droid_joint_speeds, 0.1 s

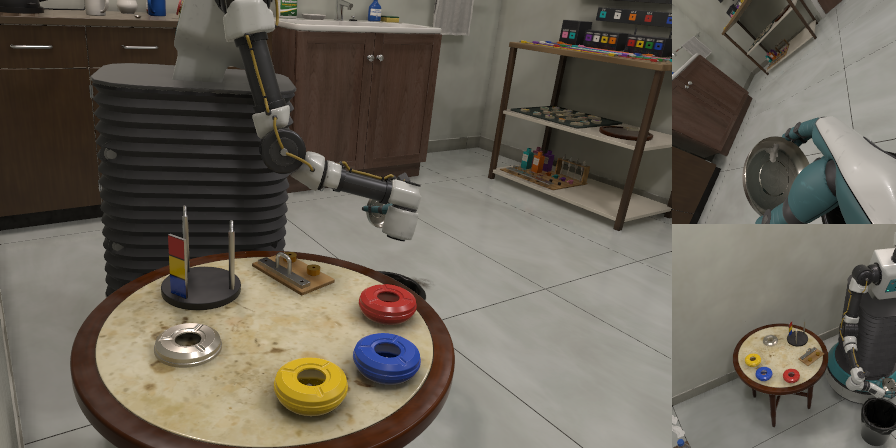R joints 25 12 67 87 -76 -9, 457 -77 485, -38 90 -22, 92 34 -19, 91, tips 14 -6 124, 24 100 126, 6 100 126, -10 43 56, -22 42 51. Torso joints 138. Base. Camera 17 -1468 1030, 20 90 -38, 98 -19 6

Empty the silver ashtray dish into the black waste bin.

[0.03, 0.02, -0.54, 0.67, 0.06, 0.31, 0.21, 0.000, 0.000, 0.000, 0.000, 0.000, 0.000, 0.000, 0.000, 0.000, 0.000, 0.000, 0.000, 0.000, 0.000, 0.000, 0.000, 0.000, 0.000, 0.00]
